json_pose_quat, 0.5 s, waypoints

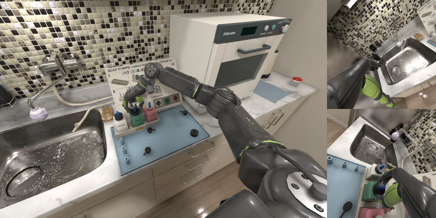R 587 -142 977, 0 -1 -100, 39 92 -1, 31, tips 15 25 124, 25 71 125, 6 71 125, -10 40 61, -21 40 55. L 363 421 1269, 0 0 -100, -100 0 0, 96, tips 15 12 123, 21 -106 124, 4 -106 125, -13 -107 122, -28 -104 102. Base. Head -28 41. Camera 97 -39 1405, 66 -35 -66, -47 -88 0
{"right": {"position": [0.587, -0.142, 0.977], "rotation": [0.001, 0.201, 0.979, -0.003], "gripper": 0.031, "thumb": [0.015, 0.025, 0.124], "index": [0.025, 0.071, 0.125], "middle": [0.006, 0.071, 0.125], "ring": [-0.010, 0.040, 0.061], "little": [-0.021, 0.040, 0.055]}, "left": {"position": [0.363, 0.421, 1.269], "rotation": [0.000, 0.707, -0.707, 0.000], "gripper": 0.096, "thumb": [0.015, 0.012, 0.123], "index": [0.021, -0.106, 0.124], "middle": [0.004, -0.106, 0.125], "ring": [-0.013, -0.107, 0.122], "little": [-0.028, -0.104, 0.102]}, "base": [0.000, 0.000, 0.000], "head": [-0.489, 0.717]}

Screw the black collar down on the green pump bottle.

{"right": {"position": [0.587, -0.141, 0.974], "rotation": [-0.002, 0.616, 0.788, -0.003], "gripper": 0.016, "thumb": [0.020, 0.066, 0.105], "index": [0.021, 0.048, 0.118], "middle": [0.006, 0.049, 0.117], "ring": [-0.010, 0.041, 0.057], "little": [-0.021, 0.041, 0.052]}, "left": {"position": [0.364, 0.422, 1.268]}}
